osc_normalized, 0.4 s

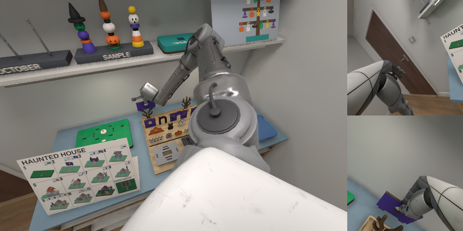R 620 -551 972, 14 -11 -98, 77 -61 18, 0, tips 17 42 134, 18 58 135, 7 48 68, -11 46 60. L 520 354 1042, 46 0 -89, -89 1 -46, 104, tips 9 10 133, 25 -112 135, 6 -113 135, -11 -113 131. Base. Head -58 47. Camera 96 -68 1570, 36 -58 -73, -85 -53 0

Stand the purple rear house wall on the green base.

[0.320, 0.471, -0.014, -0.084, -0.102, 0.010, 1.00, 0.000, 0.000, 0.000, 0.000, 0.000, 0.000, 0.000, 0.000, 0.000, 0.000, 0.000, 0.000, 0.000, 0.000, 0.000, 0.000, 0.000, 0.000, -1.00, 0.000, 0.000, 0.000, 0.000, 0.000, 0.000, 0.000, 0.000, 0.000, 0.000, 0.000, 0.000, 0.000, 0.000, 0.000, 0.000, 0.000]
